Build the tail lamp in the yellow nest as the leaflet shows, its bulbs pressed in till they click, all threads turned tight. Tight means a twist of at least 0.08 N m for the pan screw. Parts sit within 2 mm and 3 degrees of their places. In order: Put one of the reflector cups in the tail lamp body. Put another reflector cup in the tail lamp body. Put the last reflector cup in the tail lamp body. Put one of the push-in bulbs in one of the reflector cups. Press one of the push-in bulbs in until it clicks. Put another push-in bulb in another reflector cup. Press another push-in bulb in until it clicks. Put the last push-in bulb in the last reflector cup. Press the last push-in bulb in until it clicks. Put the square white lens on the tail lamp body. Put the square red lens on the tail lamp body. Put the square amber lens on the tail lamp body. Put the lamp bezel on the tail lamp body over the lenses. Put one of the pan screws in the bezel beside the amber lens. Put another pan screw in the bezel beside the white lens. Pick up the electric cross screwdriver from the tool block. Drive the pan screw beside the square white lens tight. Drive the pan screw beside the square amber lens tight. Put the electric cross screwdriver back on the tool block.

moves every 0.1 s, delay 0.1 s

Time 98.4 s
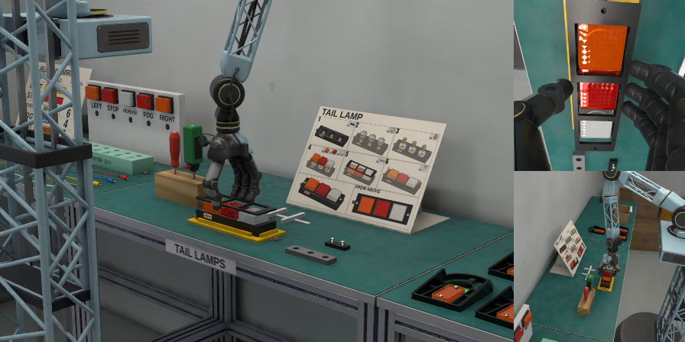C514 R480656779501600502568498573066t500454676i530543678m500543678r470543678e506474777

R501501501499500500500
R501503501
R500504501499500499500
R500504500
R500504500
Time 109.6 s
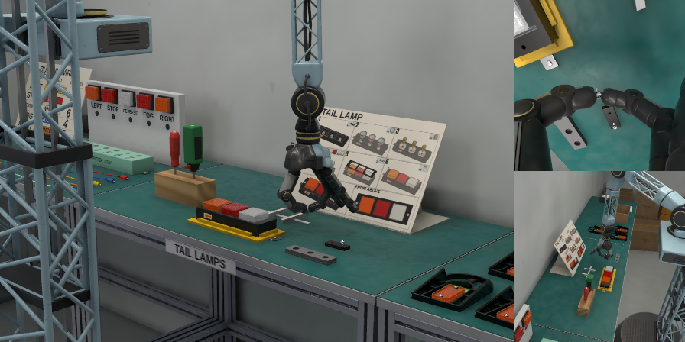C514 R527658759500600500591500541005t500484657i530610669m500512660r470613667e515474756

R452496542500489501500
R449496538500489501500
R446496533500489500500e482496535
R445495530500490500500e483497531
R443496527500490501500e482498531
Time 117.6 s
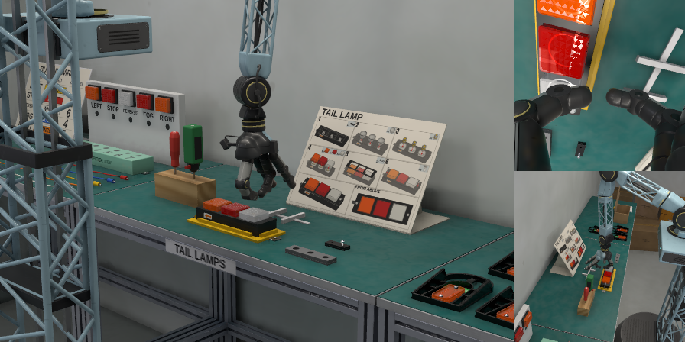C514 R501657779505600497552500585015t500479658i530621660m500518661r470623658e501472785

R551509462501490502500
R549509459501490501500
R546508457501490501500
R544508455501491501500
R542508454501492501500
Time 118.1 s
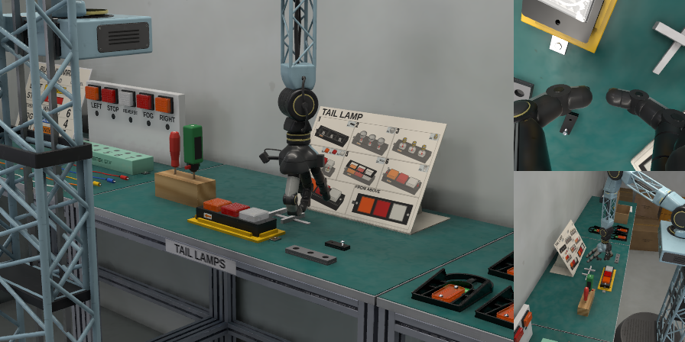C514 R527661760502600499535501594015t500479658i530625657m500518661r470624657e515477759

R539508455501493501500
R534507460500494500500
R528505468500495500500
R520503478e504507479
R512502485500499500500
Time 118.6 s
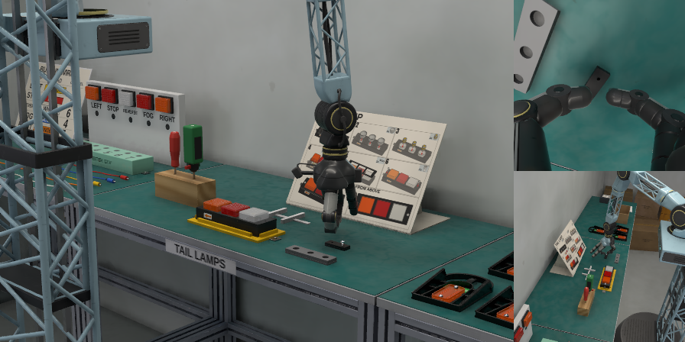C514 R546665739500600500523500597015t500479658i530625657m500518661r470624657e522483735

R506502493
hold
R500500500
hold
R500500500
R500505500
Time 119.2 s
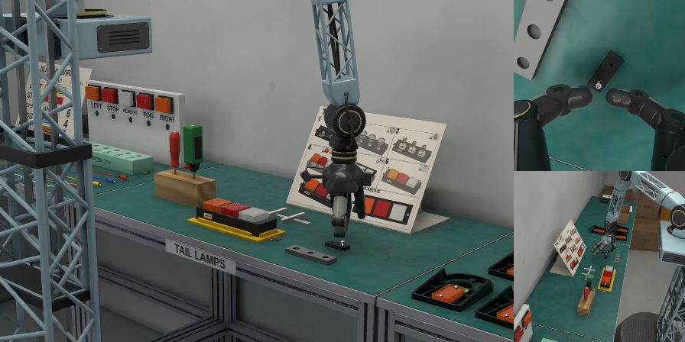C514 R549666735500600500522500597015t500479658i530625657m500518661r470624657e523484731

R500510500
R500512500
R500511501
R499510501
R500509500
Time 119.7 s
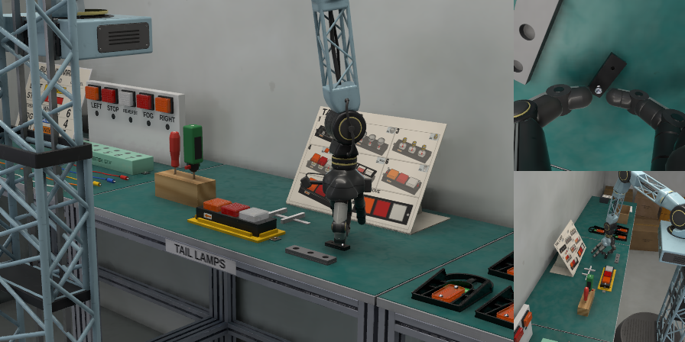C514 R549670735500600500522500597015t500479658i530625657m500518661r470624657e523488732

hold
R500501500
hold
Rt500504500m500496500
Rt500505500m500494500
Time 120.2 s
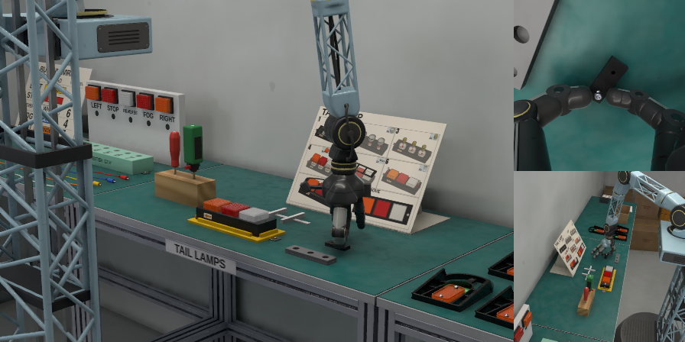C514 R549673735500600500522500597015t500479658i530625657m500518661r470624657e524491732

Rt500505500
R500500500t500504500m500494500
Rt500499500m500499499
Rt500500498i500497502m500496497r500497502
Rt500501498i500494506m500496497r500493506
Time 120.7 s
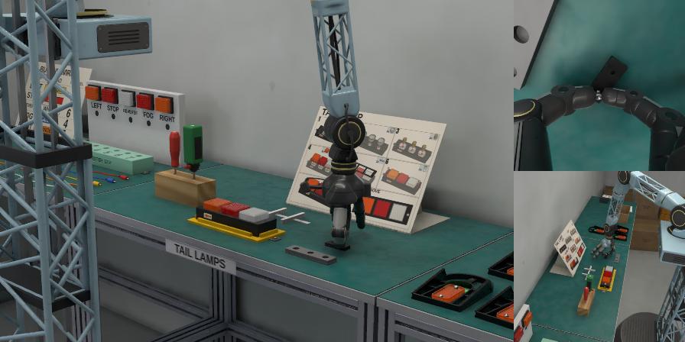C514 R549673735500600500522500597006t500484659i530625657m500513661r470624657e524491732

Rt500503498i500493506m500496498r500493506
Ri500492506r500493505
Ri500492506r500492506
Ri500492506r500492505
R500496500i500492505r500494504
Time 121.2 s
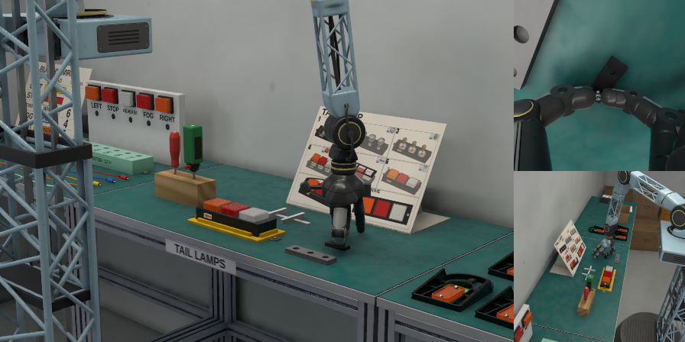C514 R549673735500600500522500597005t500484657i530614665m500512660r470614665e524491732

R500490500i500495503r500494504
R495485503500501500500
R488484508500504500500i500498501
R476486514500507500500
R467487521500511500500
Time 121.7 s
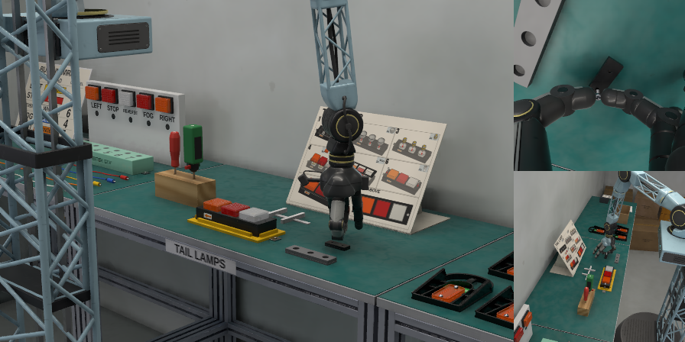C514 R547668736500600500525500597005t500484657i530607670m500512660r470606670e523486733

R458489526500515500500
R452490530500519500500
R449491530500520500500
R450492530500520501500
R455494528501517501500
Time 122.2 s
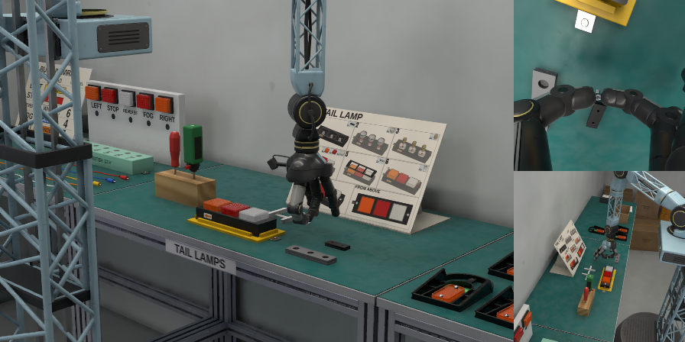C514 R528662748501600500547500588005t500484657i530606671m500512660r470606671e518477748

R461496524501513501500
R471496518500509500500
R480497512500505500500
R488498508
R495499503500500501500
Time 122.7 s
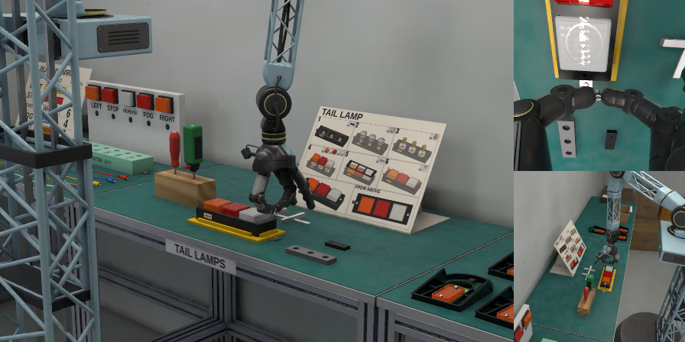C514 R508659760501600500568499573005t500484657i530606671m500512660r470606671e515475758

hold
hold
hold
R496503497501500501500
R492505495502500501500
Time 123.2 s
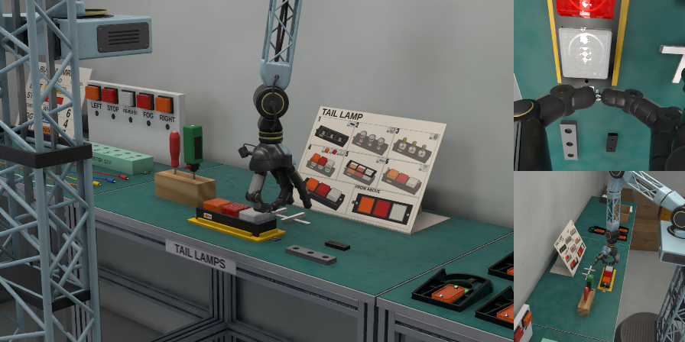C514 R507659761500600500568500573005t500484657i530606671m500512660r470606671e514475759

R491506494502500502500
R493506495
R496506497501500501500
R498505499
hold
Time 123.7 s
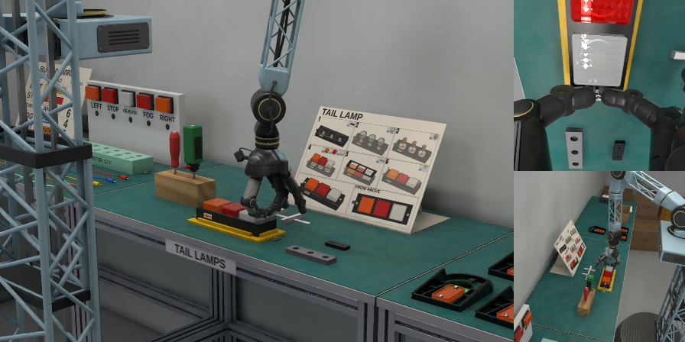C514 R503662759498600502568500573005t500484657i530606671m500512660r470606671e517478753

R500502500
hold
R500502500
R501502499e502502496
Re502502495
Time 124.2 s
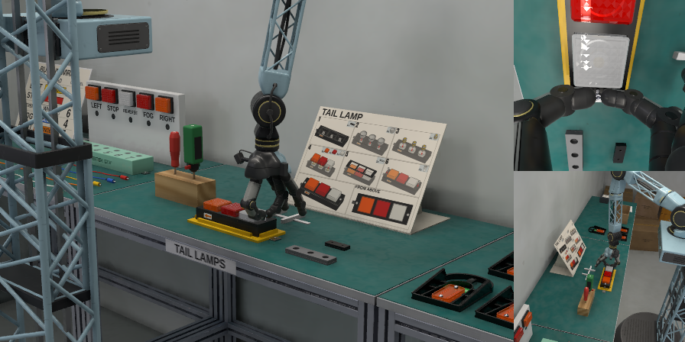C514 R503663759498600503568500573005t500484657i530606671m500512660r470606671e518479752

R500501500
hold
hold
hold
R500501499
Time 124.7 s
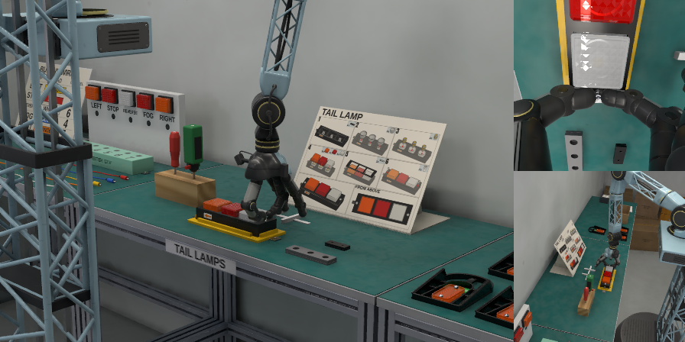C514 R503664759498600503568500573005t500484657i530606671m500512660r470606671e518480751

R500502500
hold
hold
hold
Rt500501500m500498500
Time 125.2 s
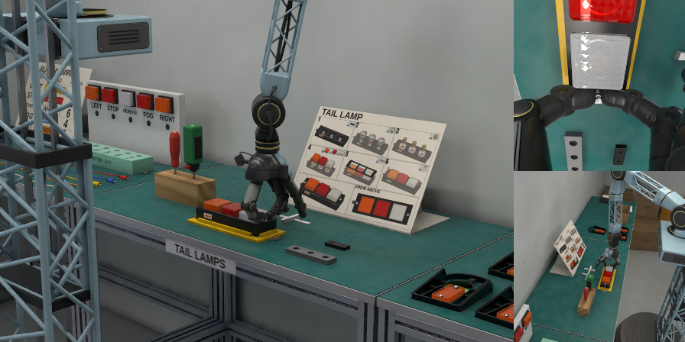C514 R503664759498600503568500573005t500484657i530606671m500512660r470606671e518480751

Rt500500499m500499500
Rt500499500m500501500
Rt500499500
Rt500499500m500501499
Rt500498500m500501499
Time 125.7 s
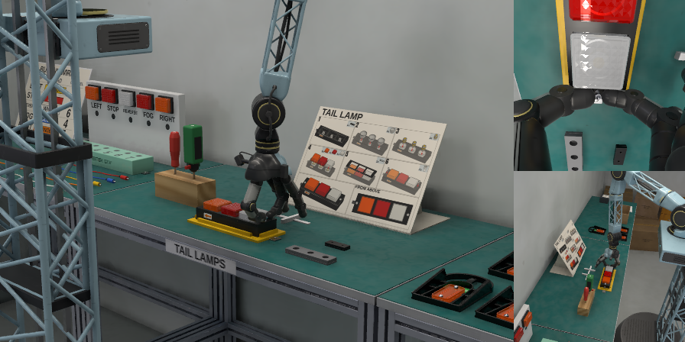C514 R503664759498600503568500573007t500483657i530606671m500513661r470606671e518480751

Rt500496500m500504500
Rm500503500
Ri500503498m500503500r500503498
Rt500500501i500510493m500502500r500510493
R499497500t500501500i500513491r500513491
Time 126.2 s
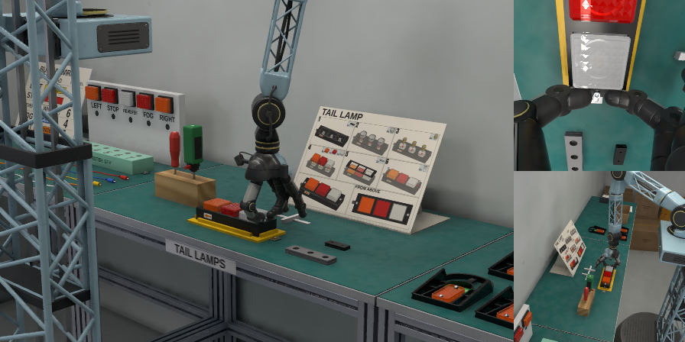C514 R503664759498600503568500573014t500479657i530606670m500516660r470606670e518480751

R499492500i500511492r500512491
R500486500i500508494r500509493
R501480500i500506495
R500479500r500504497
R499483500i500503498
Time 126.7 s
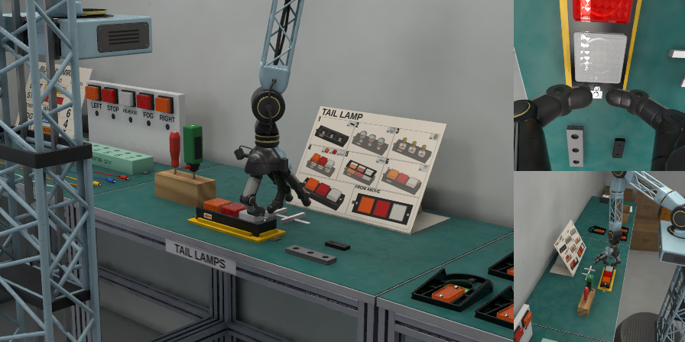C514 R503659759498600503568499573014t500480657i530621659m500518660r470622659e517475751

R500490500
hold
hold
hold
Rt500497504i500498501m500503503r500499501
Rt500485513i500491507m500518513r500491507
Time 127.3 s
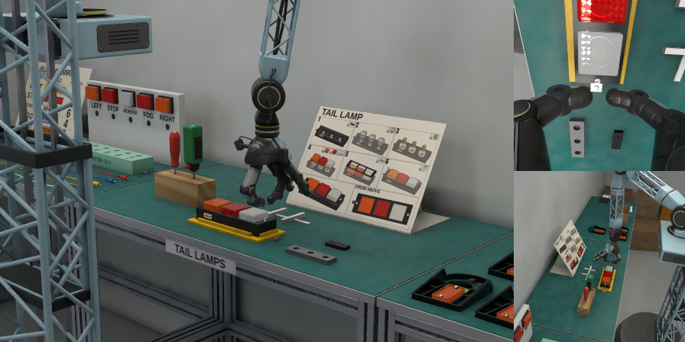C514 R503654759498600503568500573014t500480657i530624657m500518660r470625657e515470751

Rt500459522i500482513m500544521r500479515
Rt500441516i500474516m500558514r500472517
Rt500444505i500475514m500551504r500476514
Rt500466498m500529497r500485507
Rt500484496m500513497
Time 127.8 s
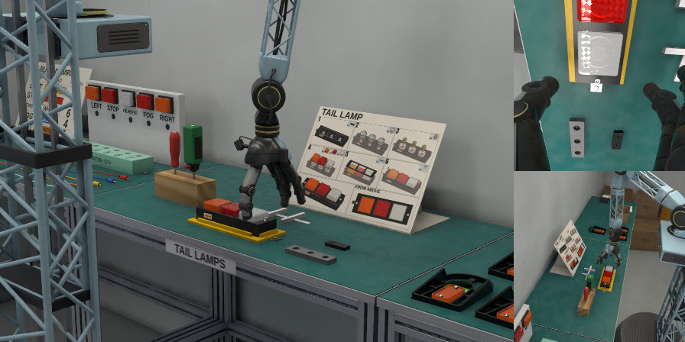C514 R503654759498600503568500573129t500425680i530598675m500577681r470597675e515470751

Rt500493498
Rt500495498
R499498504t500501499i500496500m500497500r500497500
R497494510t500506499i500493500m500493500r500493500
R493489519t500509500i500491500m500490500r500491500
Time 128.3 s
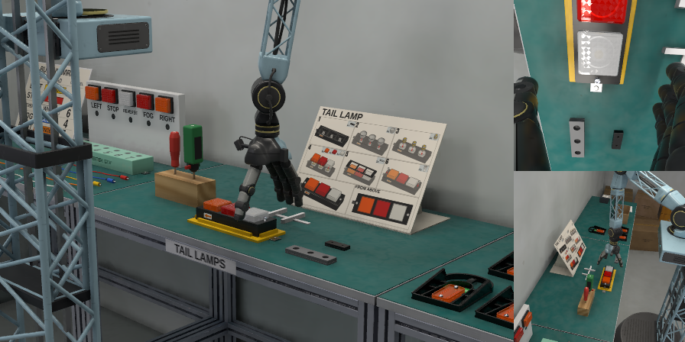C514 R503654759498600503568500573152t500409676i530589678m500589678r470589678e515470752

R490483528500501499500t500510500i500490500m500490500r500490500
R487478539t500509500i500490500m500490500r500490500
R485473547500501499500t500508500i500490500m500490500r500490500
R481470552500501499500t500507499i500490499m500490499r500490499
R479468553501501499500t500506499i500489499m500489499r500489499
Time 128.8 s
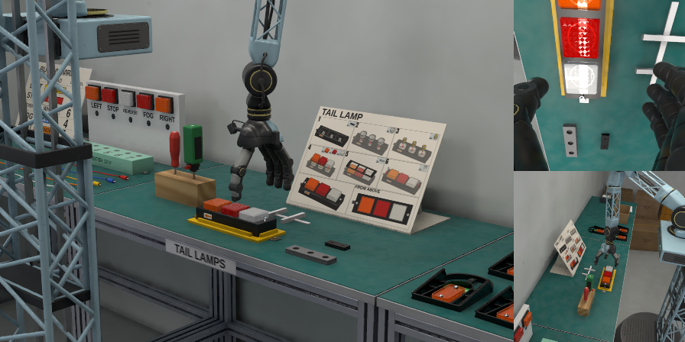C514 R498645775499600503569499573126t500423677i530573679m500572679r470573678e506461766

R476468553501501499500t500507499i500489500m500489500r500489500
R474468551501502498500t500508499i500490500m500489500r500489500
R471468549t500509499i500489500m500489500r500489500
R469469545500501499500t500509500i500489500m500489500r500489500
R468470540500501499500t500510500i500489500m500489500r500489500
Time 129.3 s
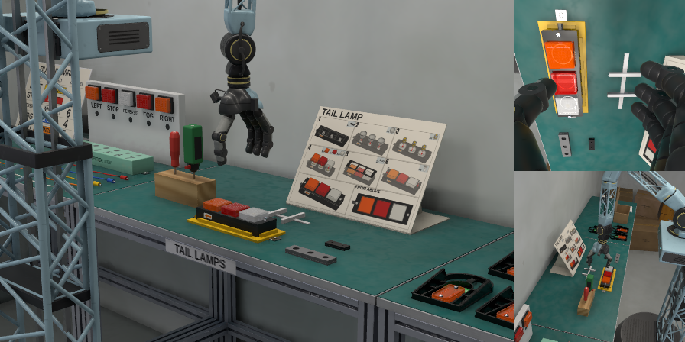C514 R485629801502600504571496570098t500434676i530557678m500555678r470556678e483444788

R467473536501501499500t500510500i500489500m500489500r500489500
R466474533501501499500t500510500i500495500m500495500r500495500
R467476530500501499500t500510500i500495500m500495500r500495500
R467477529500501499500t500510500i500496500r500496500
R466480528t500511500i500496500
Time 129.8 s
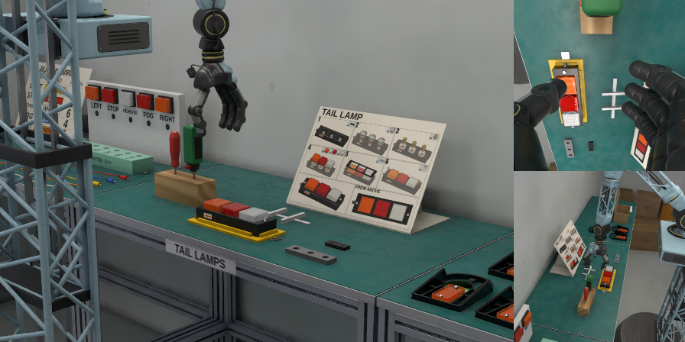C514 R469615819504600505572494569073t500447676i530544678m500543678r470544678e455431801

R468484527500500499500t500504500m500497500
R472490524t500500501i500499500m500499500r500500501
R479499517500500499500t500502500r500499500
R489505509t500504500i500498500m500498500r500498500
R496505503t500501500i500499500m500501500r500499500
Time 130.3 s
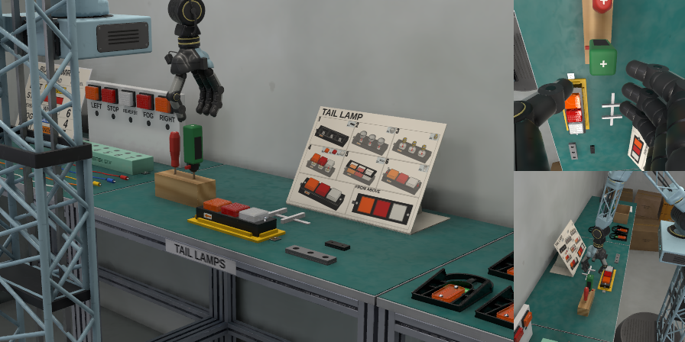C514 R455608831505600505572493568063t500454676i530541678m500540678r470541678e432427808

Rt500502500m500501500
Rm500501500
R500500500
R501502501
R501506505
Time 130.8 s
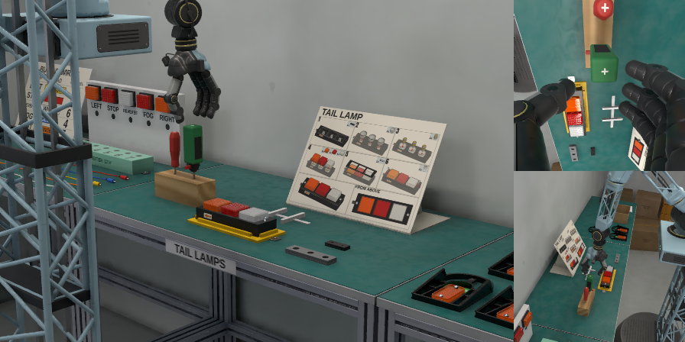C514 R453609832506600505573492568060t500457676i530540678m500540678r470540678e431428809

R500512508500499500500
R500521506500498500500
R500528502501497500500
R501532499501497500500
R501531499501498499500
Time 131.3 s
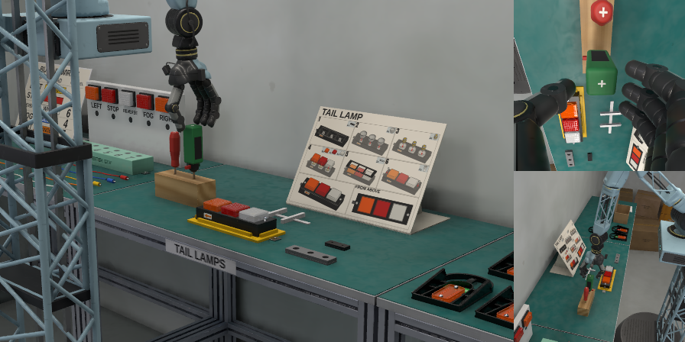C514 R453616835506600505571492570060t500457676i530540678m500540678r470540678e436435814

R499526500
R499520501
R501514500
R500510499
R500505500
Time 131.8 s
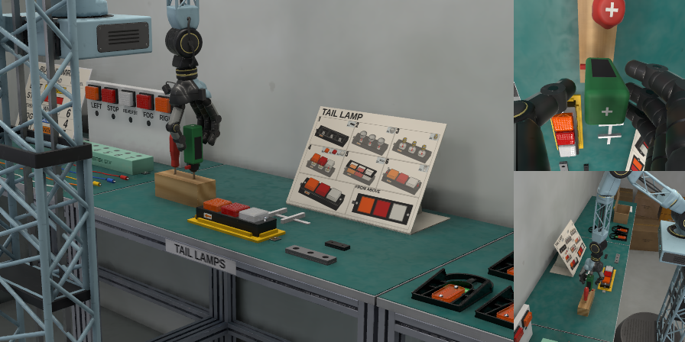C514 R453630835507600506569491571060t500457676i530540678m500540678r470540678e445446818

hold
hold
Rt500503500i500498500m500498500r500497500
Rt500506500i500494500m500494500r500494500
Rt500509500i500491500m500491500r500491500
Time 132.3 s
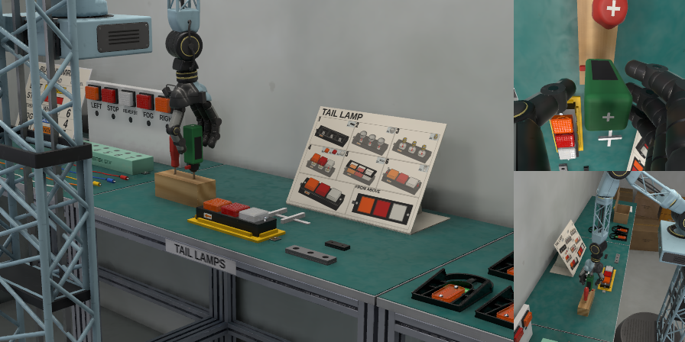C514 R453631835507600506569491571059t500457676i530540678m500540678r470540678e446447818

Rt500511500i500489500m500489500r500489500
Rt500512500i500489500m500489500r500489500
Rt500512500i500489500m500501500r500489500
Rt500502499i500500499m500499499r500500499
Rt500509496i500496498m500493498r500499498
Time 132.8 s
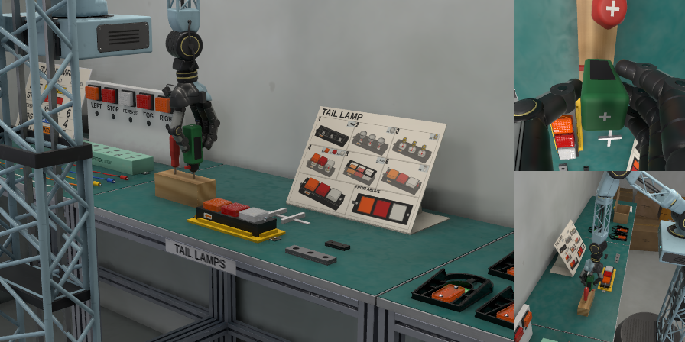C514 R453631835507600506569491571038t500469677i530528679m500531679r470524678e446447818

Rt500514494i500492497m500488497r500497498
Rt500513496i500492498m500490498r500497499
Rt500514495i500490497m500488497r500496499
hold
Rt500514495m500487497r500497499
Rt500515496r500498500
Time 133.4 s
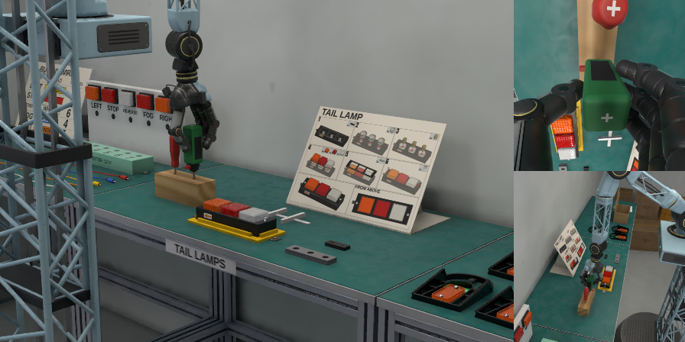C514 R453631835507600506569491571037t500471675i530528678m500531678r470520676e446447818

Rt500515495
R500497499t500516495i500489497r500499500
R500489499m500486497
R500478500r500499500
R500465500t500518494i500488497m500485496r500498499
R500459499t500519493
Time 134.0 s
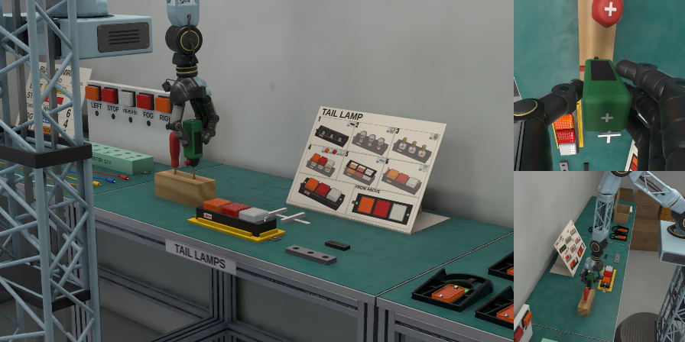C514 R453626835507600507569491571036t500471675i530528678m500531678r470518676e444444817

R502461497
R505470492m500484496
R514481480i500487496
R522489467
R527495460
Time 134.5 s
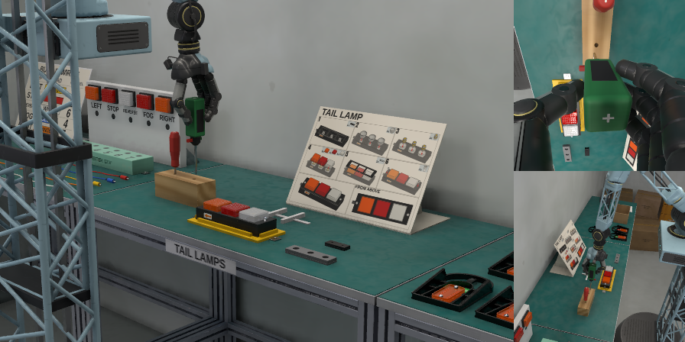C514 R456611829507600506570491571036t500472675i530528678m500531678r470517675e437429808

R527499458
R528501456
R531502453499500501500e542500469
R533503448e540502469
R535504444e539503467
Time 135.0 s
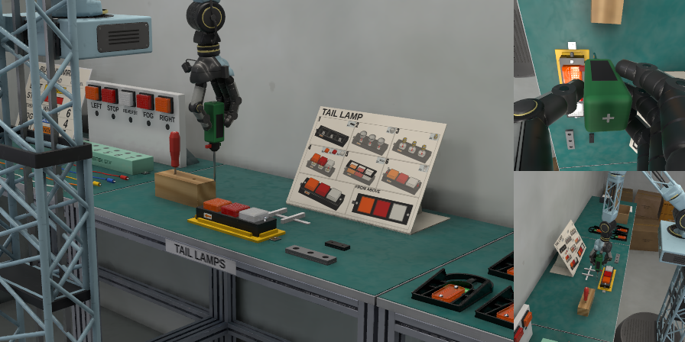C514 R471611807506600506569492572036t500472675i530528678m500531678r470517675e459427793

R536504443e539503464
R538504442e536504462
R537504442e533504462
R536504443
R534503446
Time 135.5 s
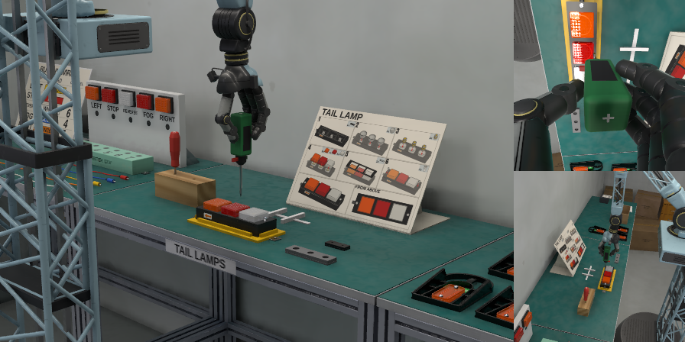C514 R488613781505600506570492571036t500472675i530528678m500531678r470517675e478429775

R530502452e523504461
R525502460e518503467
R517501471e512502474
R512500481e508502481
R506499491e503501492
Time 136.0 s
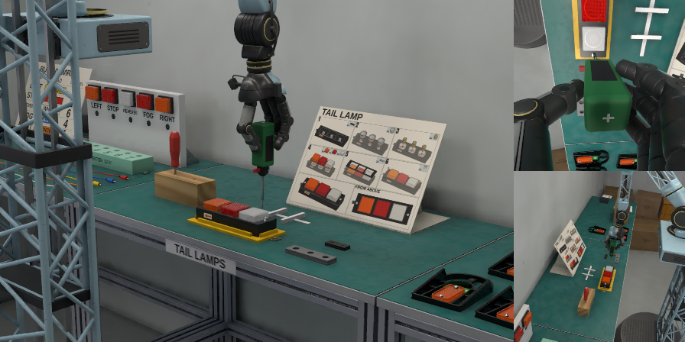C514 R503615758505600506569492572036t500472675i530528678m500531678r470517675e491431755

R502499498e501500498
Re499500501
hold
hold
R498503501500501499500
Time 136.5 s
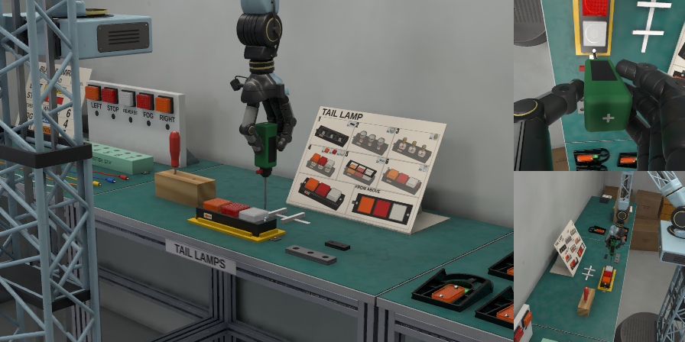C514 R504615756505600506569492571036t500472675i530528678m500531678r470517675e492431753

R497507502500502498500
R497508502
R499506501
R500504499
R500504500
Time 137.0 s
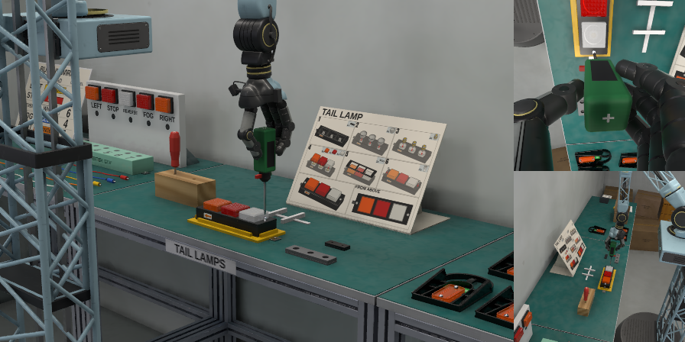C514 R503619757507600506571491570036t500472675i530528678m500531678r470517675e492434758

R500504501
R500504500
R500504499
R500505500
R499506500t500517494
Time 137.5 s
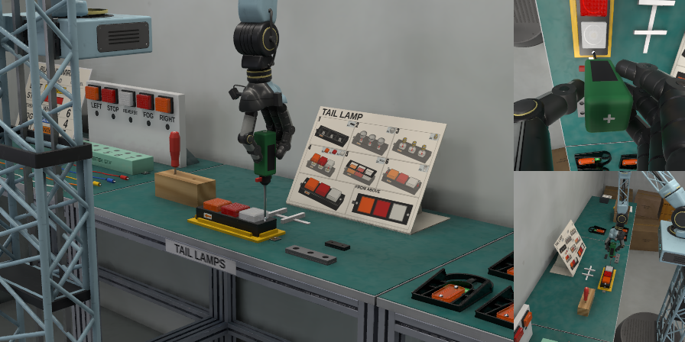C514 R503620757507600506571491570036t500472675i530528678m500531678r470517675e494436760

R499507500
hold
Rt500518494i500488497m500485497
R500507500
hold
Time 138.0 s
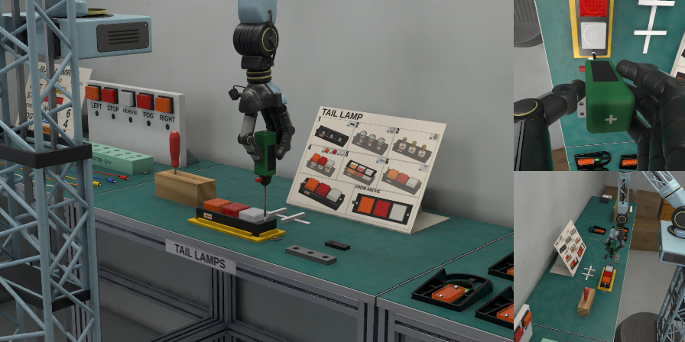C514 R503621757508600506571490570036t500473674i530529678m500532678r470517675e494437760

hold
hold
hold
hold
R499506499
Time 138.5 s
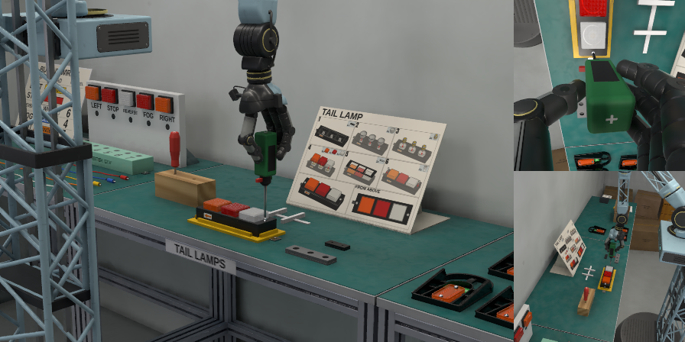C514 R503621757508600506570490570036t500473674i530529678m500532678r470517675e494437760

R499506499
hold
R499506500
hold
hold
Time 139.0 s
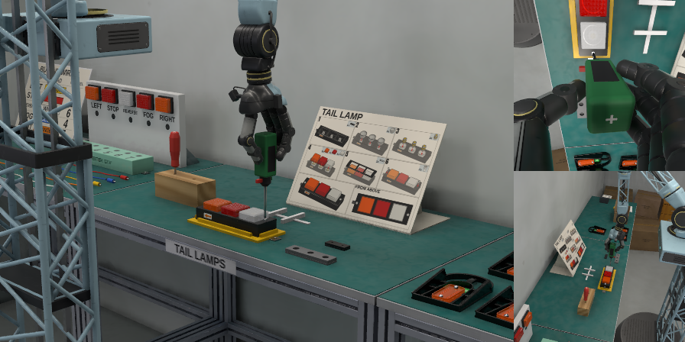C514 R503622757508600506570490570036t500473674i530529678m500532678r470517675e494437760

hold
hold
hold
R499505499
hold
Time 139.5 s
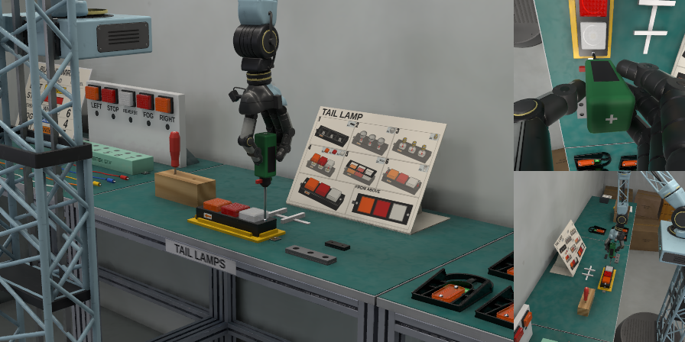C514 R503622757508600506570490570036t500473674i530529678m500532678r470517675e494438761

R499505500
R500505500
hold
R499505499
R499505499
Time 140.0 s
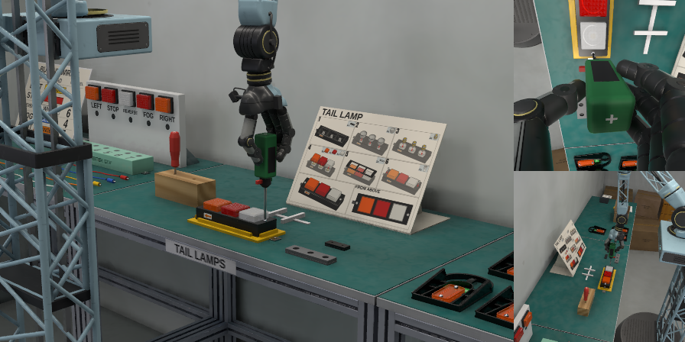C514 R503622757508600506570490570036t500473674i530529678m500532678r470517675e495438761

hold
R500504500
hold
hold
R499505500
